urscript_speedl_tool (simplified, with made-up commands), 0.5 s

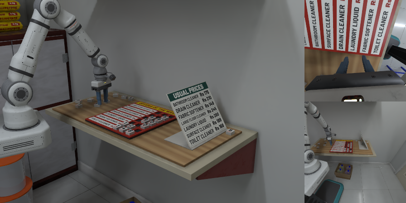R -276 543 1671, 1 100 0, -53 1 -85, 42. Base. Camera 1501, 0 31 95, 100 1 0

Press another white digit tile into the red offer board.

speedl(in_tool([-0.215, -0.077, -0.001, 0.00, 0.00, -0.17]), a=5)
rq_move(158)
set_base([0.000, 0.000, 0.000])
